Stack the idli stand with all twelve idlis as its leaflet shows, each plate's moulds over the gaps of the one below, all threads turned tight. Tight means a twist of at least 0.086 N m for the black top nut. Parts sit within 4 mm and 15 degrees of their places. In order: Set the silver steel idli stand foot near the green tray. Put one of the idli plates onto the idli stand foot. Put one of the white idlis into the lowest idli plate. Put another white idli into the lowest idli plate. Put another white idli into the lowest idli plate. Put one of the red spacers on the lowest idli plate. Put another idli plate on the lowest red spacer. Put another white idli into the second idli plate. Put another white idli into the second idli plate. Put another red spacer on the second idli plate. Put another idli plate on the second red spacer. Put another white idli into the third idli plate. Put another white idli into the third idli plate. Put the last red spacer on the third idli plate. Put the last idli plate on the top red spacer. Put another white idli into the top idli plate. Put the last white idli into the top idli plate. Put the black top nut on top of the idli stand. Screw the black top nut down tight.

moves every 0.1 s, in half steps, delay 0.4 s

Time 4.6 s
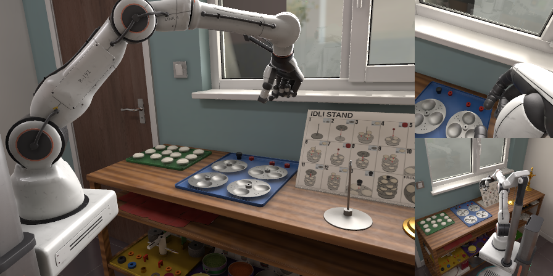C515 R552545528470593522559500581018t524539655i525594656m509561606r486557594l470556585e458478451

B495464434
B495467438
B496472447
B498479461
B499488478
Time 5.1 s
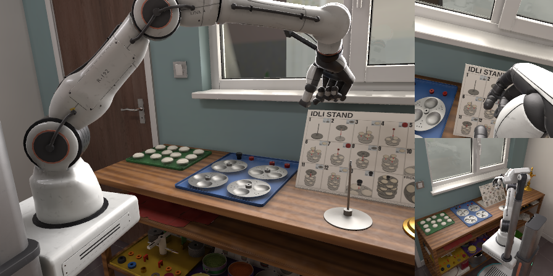C515 R584545490475593527573500568018t524539655i525594656m509561606r486557594l470556585e477478433

hold
hold
hold
hold
R498498499 E501500
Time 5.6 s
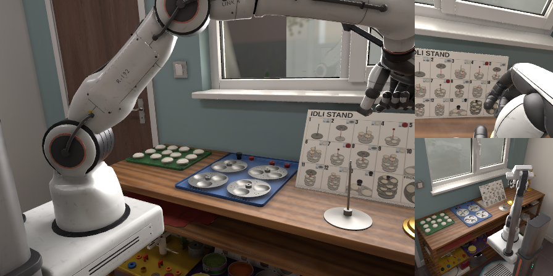C515 R607545451479593532584500554018t524539655i525594656m509561606r486557594l470555585e491478414

E517499
E546498
E578497
E599496
E601496
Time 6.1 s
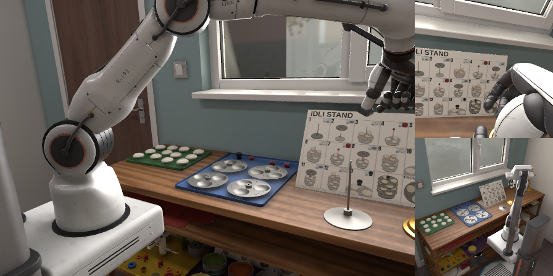C515 R606545452480593531584500554018t524539655i525594656m509561606r486557594l470556585e491478414

E583497
hold
hold
R497498499
hold
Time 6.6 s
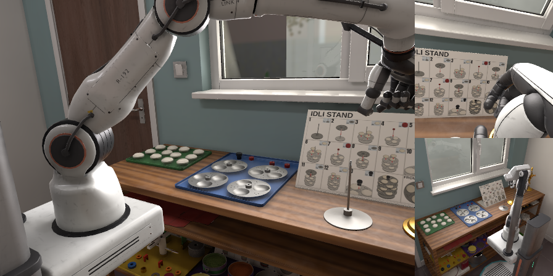C515 R606545452480593531584500554018t524539655i525594656m509561606r486557594l470555585e490478414

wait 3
R497500499
R497508499e502512499
R497524499e502528499
R497538499e502540499
R497548499e502544499
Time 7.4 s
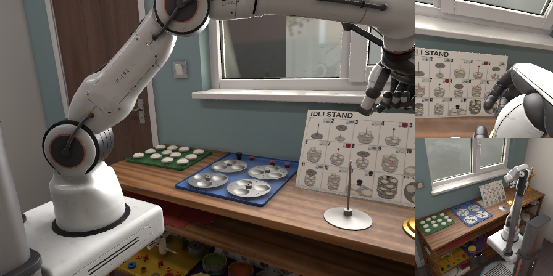C515 R606545452480593531584500554018t524539655i525594656m509561606r486557594l470556585e490478414

R497550499e502544499
R496546500e500542500
R496540500e500542500
R498538501e500544500
R498538501e502544499
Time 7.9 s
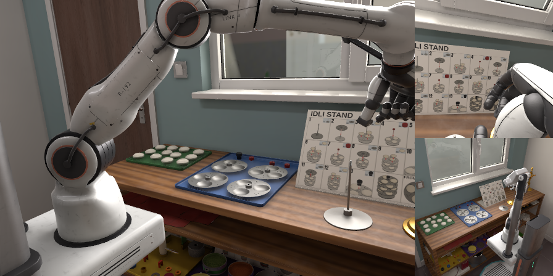C515 R606553452480593531584500554018t524539655i525594656m509561606r486557594l470555585e491485414

R497534499e500542500
R497524499e500540500
R497508499
hold
hold
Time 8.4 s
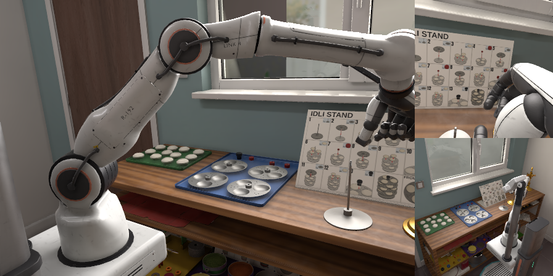C515 R606566452480593531584500554018t524539655i525594656m509561606r486557594l470555585e491497414

hold
hold
R491504508
R485508514
R483510518
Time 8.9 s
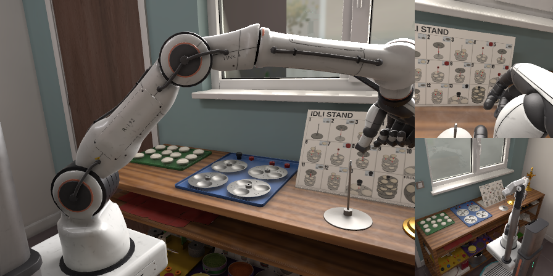C515 R606569452480593531584500554018t524539655i525594656m509561606r486557594l470555585e490502414

R485508517502500499500
R489504512
hold
hold
hold
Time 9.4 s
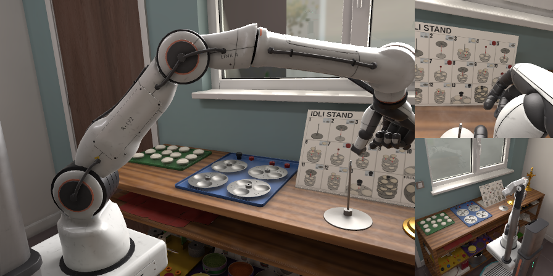C515 R604571454480593531584500554018t524539655i525594656m509561606r486557594l470556585e489500415

hold
hold
R494496499
hold
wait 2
Ri499501500
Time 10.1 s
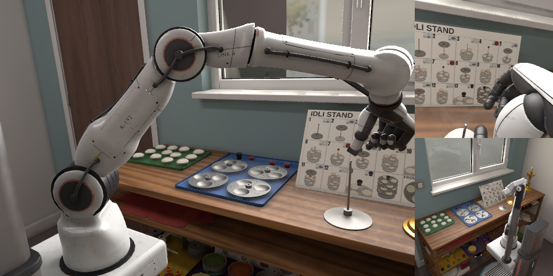C515 R603572456480593532584500554018t524539655i525594656m509561606r486557594l470555585e488499415

Rt500496505i498506507
Rt500482517i496522519
Rt501463522i496541520
Rt501457514i500539511
Rt498467503i502528500
Rt497484498
Rt497493498
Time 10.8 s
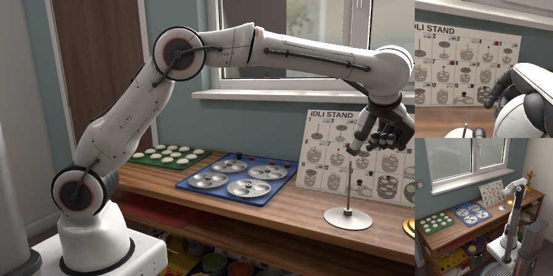C515 R603571456480593532584499554029t524532663i522604667m509562606r486557594l470555585e487499415

hold
hold
R490502506t500509501i500487502
R482510513t500515501i499482502
R477524519t500515501i500484501
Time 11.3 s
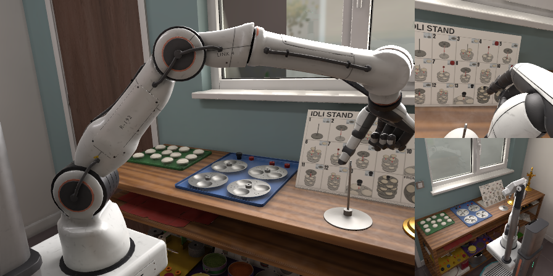C515 R603571456480593532584499554098t522486676i522648676m509562606r486557594l470555585e487499415

R475534520t500512500i500487500
R481536514t500513500i500488500
R492528505t500513500i500487500
R497522499t500512500i500488500
R497516499t500511500i500488500
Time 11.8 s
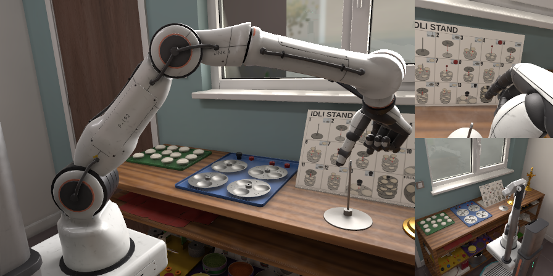C515 R600574458480593532584499554076t522499677i521631678m509562606r486557594l470555585e485497416

R497508499t500510500i500488500
Rt500510500i500488500
Rt500510500i500488500
Rt500510500i500488500
Rt500510500i500489500
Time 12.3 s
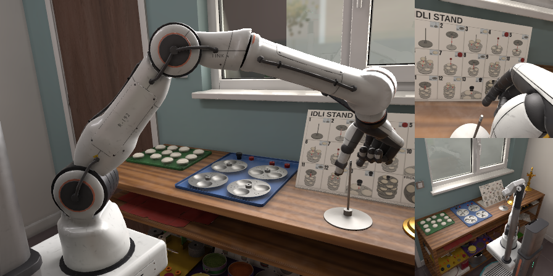C515 R598582460480593532584500554050t522516677i522613678m509562606r486557594l470556585e485497417

Rt500511500i500495500
Rt500510500i500497500
Rt500505499i500492498m500500499r500500499l500500499
Rt499500500i500499500r500499500
Rt499500500i500499500
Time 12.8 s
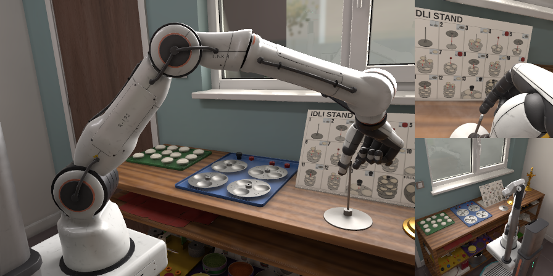C515 R598583460480593532584500554022t522533677i522592678m509561606r486557594l470556585e485497417

Rt501509498i501494498m500500498r500500498l500500498
Rt500503500i499500500m500500501r500501500l501500500
Rt500503501i500498501
Rt499501501r500500501
Rt500504500i501496500l500500501
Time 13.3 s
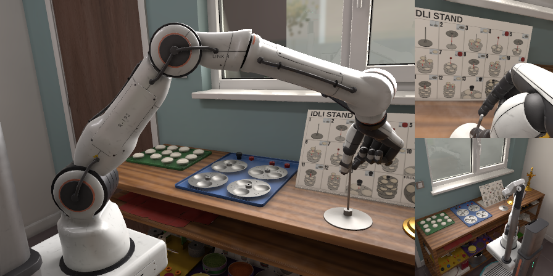C515 R598583460480593532584500554012t521541677i522588678m509562605r486557594l470555584e485497417

Rt500505500i500495500
Rt500505500i500495500
Rt500504500i500495500
Rt500505500i501495500
Rt500504500i500499500
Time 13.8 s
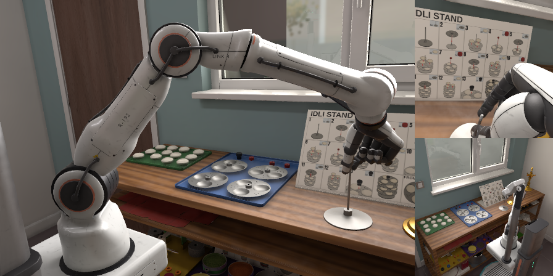C515 R598583460480593532584500554004t521547677i523583678m509561606r486557594l470555584e485497417

Rt500505500
Rt500506498i501492497m500500498r500500499l500500499
Rt501512496i503484495m500500495r500500496l501500496
Rt502517493i504479492
Rm500500495r500500496l501501496
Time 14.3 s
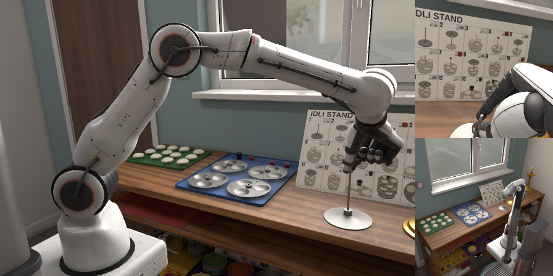C515 R598582460480593532584499554000t522554677i523578679m509561606r486557594l470555585e485497417

R496498500t502518493i503480492m500500495r500500496l501501496
Rr500500496
Rm500500496r500501496l500501497
Rt502518494i503481493m500500496r500501496l500501497
hold
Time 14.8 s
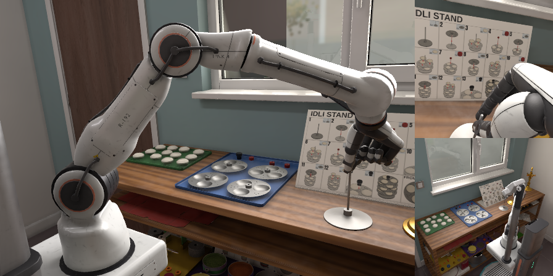C515 R598583460480593532584500554000t522555676i524576678m509562599r486557589l470556580e485497417

Rm500500496r499501496l500501497
hold
Rm500501497r500502498l500501498
hold
Rm500502498r500502499l500501499
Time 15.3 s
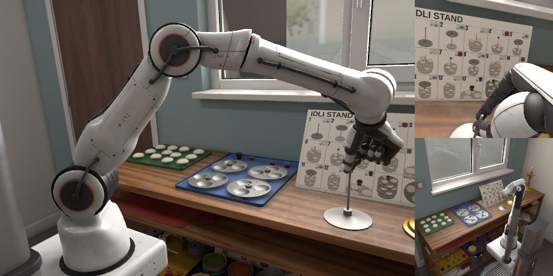C515 R598583460480593532584499554000t522555676i524576678m509562594r486558583l470558575e485497417

hold
R497494499
R497486499
R494474501
R489462505500498500500
R474460514500496500500
R456464528500494500500
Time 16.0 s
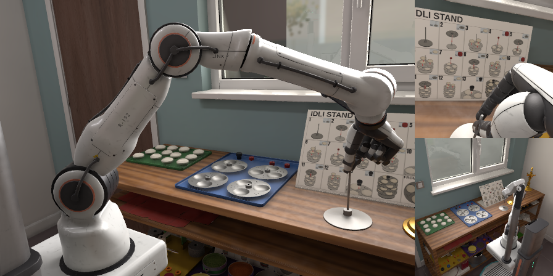C515 R598582460480593532584500554000t521555676i524576678m509564589r486560580l469560572e485497417

R440472540500492500500
R427478546500488500500
R417484552501486502500t505519494r499501499
R414484554499484503500
R411484558499484503500
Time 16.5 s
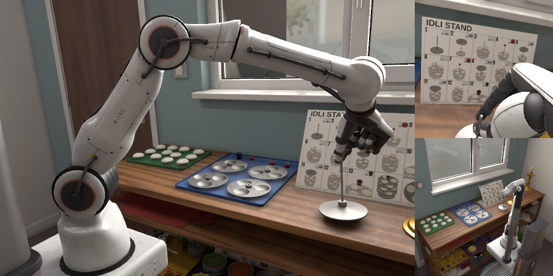C515 R591575465479593531582499557000t520555676i524576678m509564589r486560580l469560572e480493418

R413486557501484502500
R411486558501484502500
R411486558501484502500
R411486558501484502500
R410486559501484502500
